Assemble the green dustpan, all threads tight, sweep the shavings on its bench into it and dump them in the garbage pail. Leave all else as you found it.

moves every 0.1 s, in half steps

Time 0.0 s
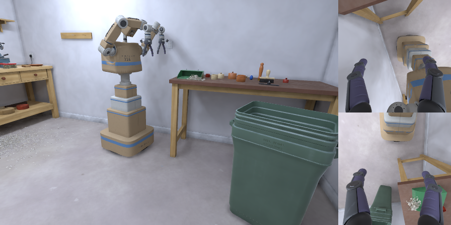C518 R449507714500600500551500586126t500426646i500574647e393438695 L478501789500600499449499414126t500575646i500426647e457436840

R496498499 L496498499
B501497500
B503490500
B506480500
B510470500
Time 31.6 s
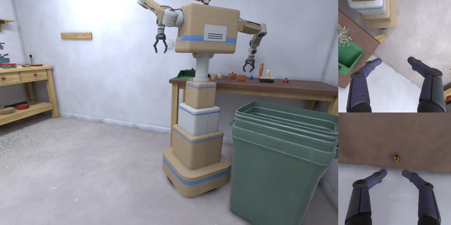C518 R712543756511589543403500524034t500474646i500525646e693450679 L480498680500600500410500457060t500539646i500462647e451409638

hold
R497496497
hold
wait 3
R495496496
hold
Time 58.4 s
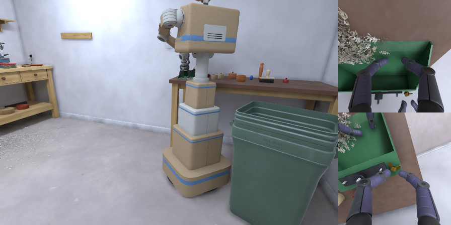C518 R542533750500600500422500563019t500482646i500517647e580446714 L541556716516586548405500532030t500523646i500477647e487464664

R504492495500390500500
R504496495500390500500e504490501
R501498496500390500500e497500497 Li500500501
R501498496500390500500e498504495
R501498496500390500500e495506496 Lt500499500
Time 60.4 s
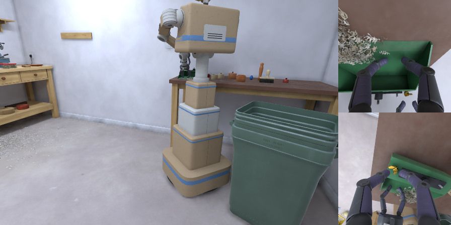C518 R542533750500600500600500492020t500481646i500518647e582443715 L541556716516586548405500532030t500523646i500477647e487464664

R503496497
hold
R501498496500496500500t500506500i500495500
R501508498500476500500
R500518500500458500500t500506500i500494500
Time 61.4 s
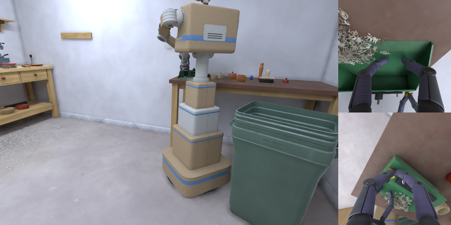C518 R542537751500600500598500520000t500492646i500509647e580446714 L541556716516586548405500532030t500524646i500478646e487464664

R501500496500586500500t500507497i500490495
R502498494500606500500t500506498 Lt500499501
R504498495500610500500t500504498i500494498 Li500499501
R502498494500608500500e481522482
R502498494500610500500e491510490
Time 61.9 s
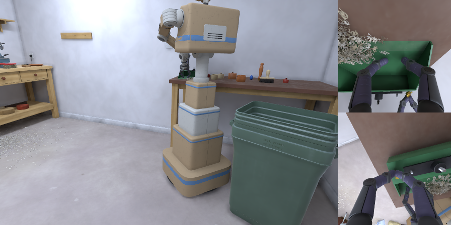C518 R542537751500600500571500429000t500495644i500506645e577451711 L541556716516586548405500532030t500524646i500477647e487464664

R502500494500608500500e498502499
R502500494500608500500e499504497
R502498494500608500500e497504497
R502498494500608500500t500503499i500494497e498502499
R502498494500610500500i500494498e499502497
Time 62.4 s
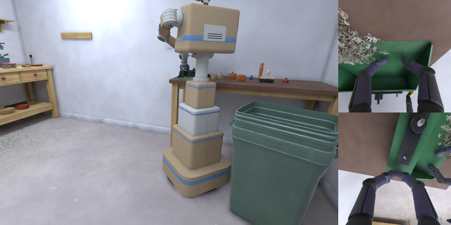C518 R542538751500600500476500403000t500494645i500506645e577452710 L541556716516586548405500531030t500523646i500477647e487464664

R504498495500608500500e497504497
R503500497500608500500e499504497
R501500496499608502500t500505498i500492497e500504500
R502498494500608500500t500506498i500491496e499502497
R504498495500610500500t500507497i500490495e498502499
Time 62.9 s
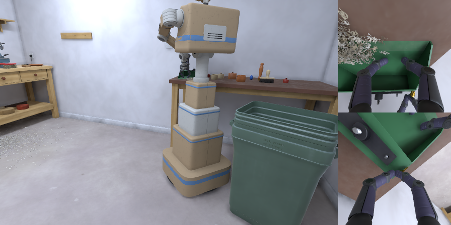C518 R542538751500600500405500470000t500494645i500506646e576452710 L541556716516586548405500531030t500523646i500477647e487464664

R504496495500610500500t500502500i500497499e502500501 Li500499501
R503498497500610500500t500502499i500498499e502500501
R503498497500608500500t500502499e499504497
R504496495500608500500e497504497
R502496494500610500500e498500499
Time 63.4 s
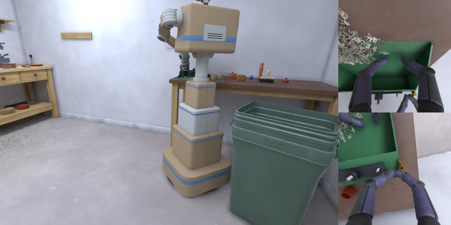C518 R542538751500600500425500566000t500494645i500507646e576452710 L541556716516586548405500531030t500523646i500477647e487464664

R504498495500610500500e500502500
R504498495500608500500
R503498497502602501500e491512490
R502496494502562501500
R504496495500524500500
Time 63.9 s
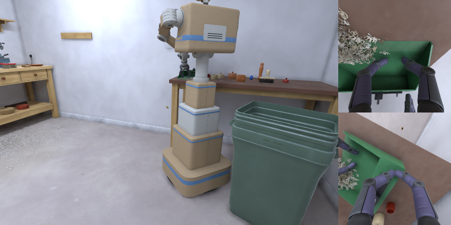C518 R542538751500600500495500600000t500494645i500507646e575453709 L541556716516586548405500532030t500523646i500477647e487464664

R504496495500504500500
hold
hold
R504498495 Lt500500499
hold
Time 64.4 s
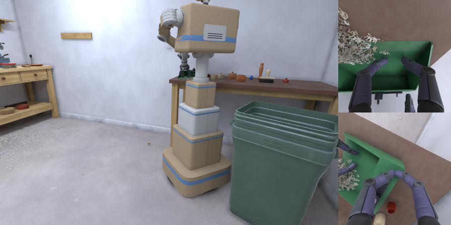C518 R542538751500600500495500600000t500494645i500507646e575453709 L541556716516586548405500532030t500524646i500477646e487464664

hold
Lt500499500
hold
hold
R504494495500498500500t500499500i500499499 Lt500499501i500498502
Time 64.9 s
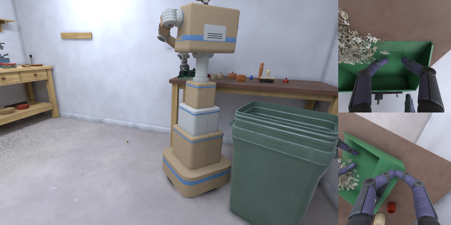C518 R542538751500600500495500600000t500493645i500507646e575453709 L541556716516586548405500532030t500524645i500477646e487464664

R504492495500496500500t500493500i500505500
R504486495500482500500t500488500i500511500
R502480494500462500500t500489501i500512501 Li500498501
R504478495500436500500i500508501
R503480497500412500500
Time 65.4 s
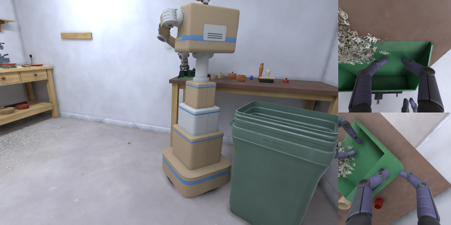C518 R542534751500600500458500591021t500481646i500518647e577449711 L541556716516586548405500532029t500523646i500477647e487464664

R504484495500396500500 Li500498501
R504492495500394500500
R504496495499392502500
R504498495499394502500e506494507
R503498497500394500500e496504499 Lt500501500
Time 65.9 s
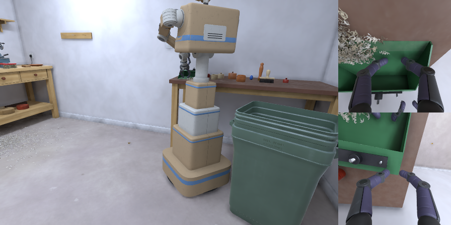C518 R542533751500600500401500515021t500481646i500519647e581443715 L541556716516586548405500532029t500523646i500477647e487464664

R501496496500394500500e493506495
R501496496500394500500e495502496
R501498496502392501500e498504499
R501498496502396501500
R503498497500396500500e494506498
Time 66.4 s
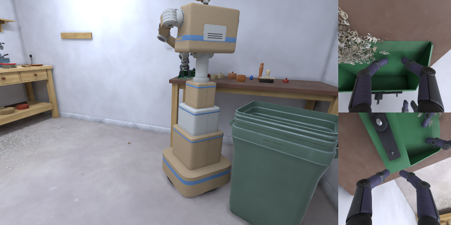C518 R542533751500600500435500424021t500481646i500519647e581442715 L541556716516586548405500532030t500523646i500477646e487464664

R503496497500394500500e492512497
R502498494500396500500e495508496
R501496496500394500500e495500496 Lt500501501
R501498496502394501500e499504497
R502498494502424501500
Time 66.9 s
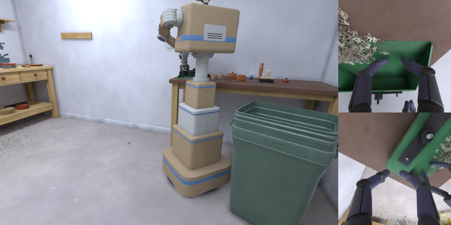C518 R542533751499600500525500403021t500481646i500519647e581443715 L541556716516586548405500532029t500523646i500477646e487464664

R503498497500468500500
R503496497
hold
hold
R501474496
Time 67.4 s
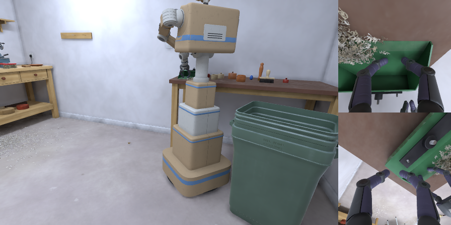C518 R542533751500600500532500405021t500481646i500519647e581442715 L541556716516586548405500532029t500523646i500477646e487464664

R501444496
R503440497
R503454497 L498508495
R501472496 L498484495
R502484494 L498450495
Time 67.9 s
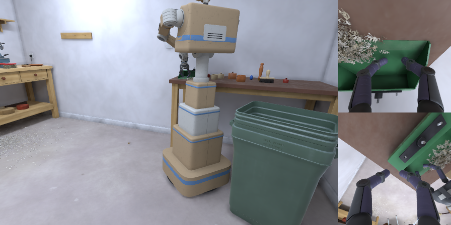C518 R542521751499600500532500405021t500481646i500519647e583434715 L541554716516587548405500532032t500524647i500476647e487463664

R502490494 L501424498i500499500
L501418496t500499499i500501499
L501430496i500502499
L501450496
L501470498
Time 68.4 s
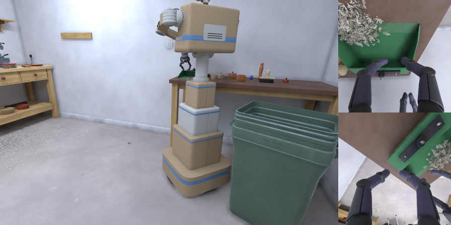C518 R542521751500600500532500405021t500481646i500519647e583433715 L541537716516587548405500532030t500523646i500477647e483453666

L500482500
L499492497
hold
hold
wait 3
R505498493
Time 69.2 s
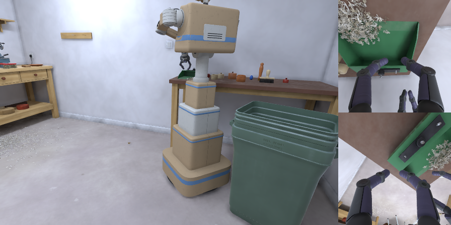C518 R542521751500600500532500405021t500481646i500519647e583433715 L541536716516587547405500532030t500523646i500477647e483451666

hold
hold
hold
B500501500
B500508501
B501520504
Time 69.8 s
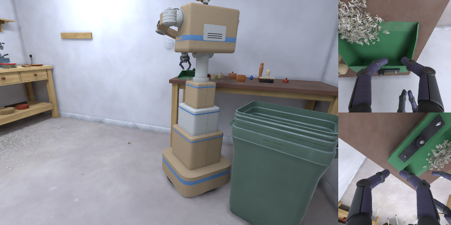C518 R542521751499600500532500405021t500481646i500519647e582433715 L540536715516587547405500532030t500523646i500477647e482451665

B501532506
B501542507
B502550508
L501496496 B502557509
B501562511
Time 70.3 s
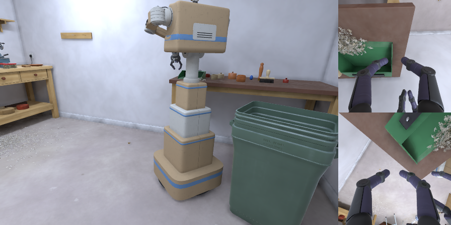C518 R515521740500600500535500406021t500481646i500519647e557433705 L515536704515587548404500529030t500523646i500477647e458451653

B501565511
B502564511
B502560510
B501555509
B501546508
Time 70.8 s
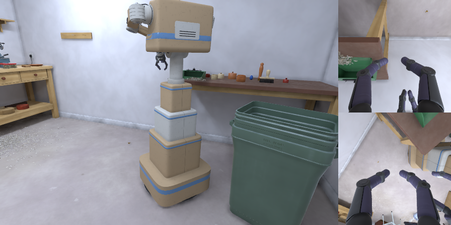C518 R480521723500600500538500408021t500481646i500519647e524433691 L481536688513587548403500525030t500523646i500477647e428451635

B501537507
B501525504
B500513502
B501504501
B503500501
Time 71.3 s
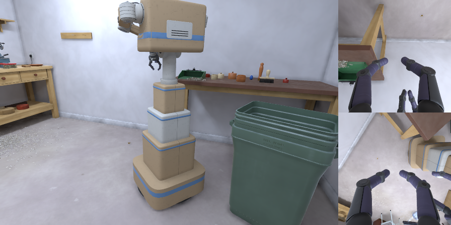C518 R468521717500600500540500408021t500481646i500519647e513433686 L469536682512587549403500524030t500523646i500477647e417451628

B505500502
B507501503
B510503504
B513503506
B515504507
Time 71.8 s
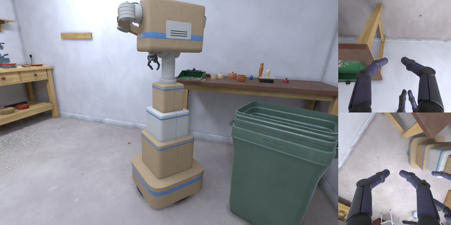C518 R463521720500600500541500409021t500481646i500519647e508433689 L465536685511587549403500522030t500523646i500477647e413451630

B517504507
B519505508
B522505510
B524506511
B526506512
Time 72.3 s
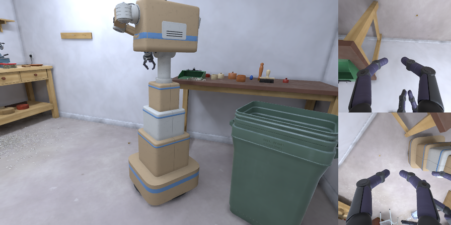C518 R451521727499600500544500410021t500481646i500519647e496433698 L454536692509587549402500519030t500523646i500477647e403451635

B528507512
B530508513
B531508514
R502496494 B534508515
B535509515
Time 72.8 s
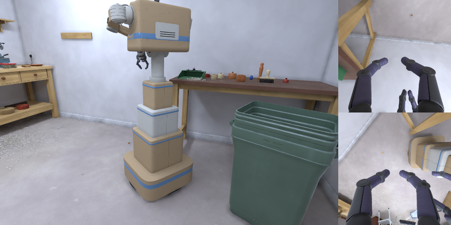C518 R431521736500600500549500413021t500481646i500519647e478433709 L436536702507587550401500514030t500523646i500477647e389451642

B537510516
B538510517
B539510518
B540510518
B541510518
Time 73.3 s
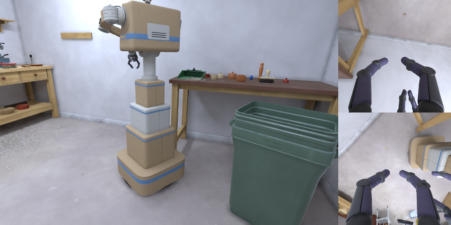C518 R406521747500600500554500416021t500481646i500519647e455433723 L413536712504587550400500507030t500523646i500477647e370451650

B542511519
B543511519
B543511519
B544511520
B545512520
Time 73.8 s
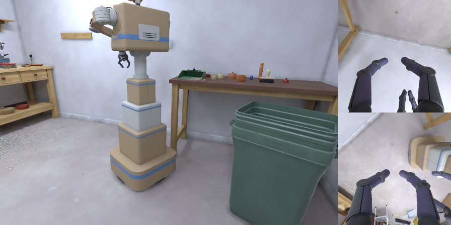C518 R378521756500600500560500420021t500481646i500519647e428433736 L387536722500587550400500500030t500523646i500477647e348451657

B545512520
B545512520
B544511520
B543511519
B543511519
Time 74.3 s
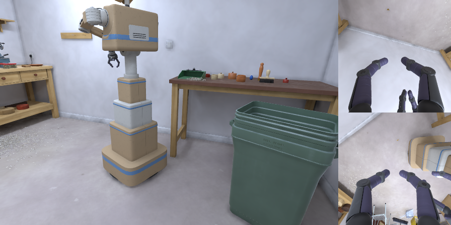C518 R347521764500600499566500425021t500481646i500519647e399433747 L359536731496587550400500493030t500523646i500477647e326451662

B544511519
B542511518
B542511519
B540510518
B539510517
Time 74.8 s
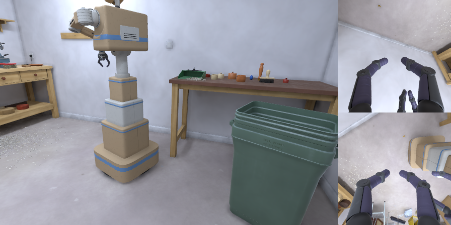C518 R318521769500600499571500430021t500481646i500519647e371433756 L332536737493587549401500485030t500523646i500477647e303451666

B537510517
B537509517
B535509515
B534509515
B532508514
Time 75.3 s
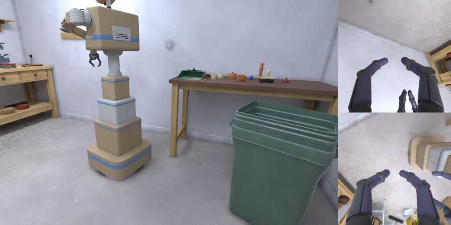C518 R292521772500600499575500434021t500481646i500519647e346433762 L309536741490587549402500479030t500523646i500477647e284451668

B530507513
B528507512
B526507512
B523506511
B522505510
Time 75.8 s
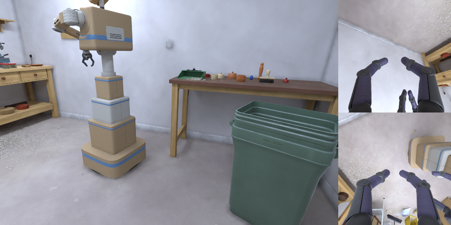C518 R273521773500600499578500438021t500481646i500519647e327433766 L291536742488587548403500475030t500523646i500477647e270451669

B520505509
B517505508
B515504507
B513503505
B511502504
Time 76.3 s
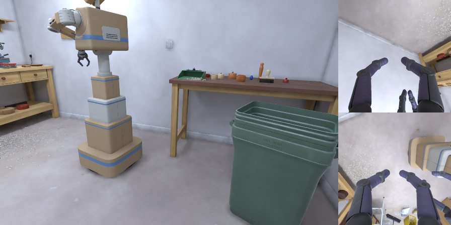C518 R261521773500600499580500440021t500481646i500519647e315433767 L280536743486587548404500472030t500523646i500477647e261451669

B508502504
B505501503
B503501501
hold
hold
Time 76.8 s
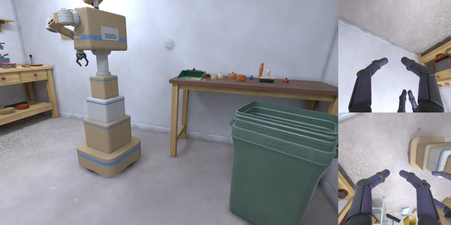C518 R258521773500600499581500441021t500481646i500519647e312433768 L277536743486587548404500471030t500523646i500477647e259451669

hold
R533506510500498500500t500489500i500511500 L490482475496492494500
R561514525500496500500 L474466448491484488500
R585518536500496500500 L465454427487478484500
R601522539500494500500 L460446413483472483500
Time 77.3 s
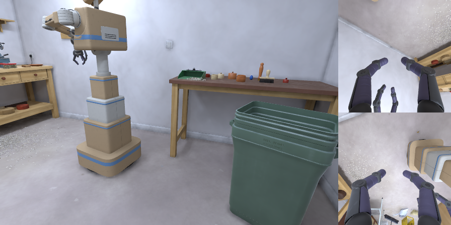C518 R269524778500600500582500443041t500470646i500528647e320431782 L272530733488590542408505461030t500523646i500477647e253447663

R606524541500494500500 L454442406481470482500e461448443
R610526543500494500500 L450440403479468482500
R612526543501492498500 L451438401478466484500e472434437
R606526541499492497500 L454442404480468486500e482432440
R608528542499494497500e586524555 L453440402478468485500e492420440
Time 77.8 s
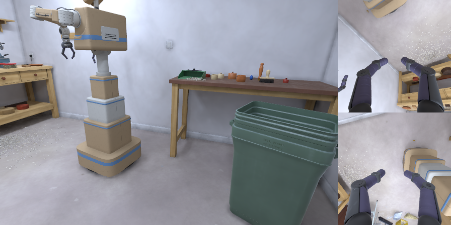C518 R298532791499600500585500448043t500470646i500529647e342431804 L260515708493597523425510435030t500523646i500477647e244431645

R607528539500494500500e593536549 L454442404477466487500e501418441
R609534534500494500500e596540540 L452440404478466490500e508424443
R611542524501492498500e595546531 L454440404478466490500e510436444
R604548506501492498500e583544518 L467456426482474491500e511454464
R599556492500494500500e575542511 L478470449487484495500e513466483
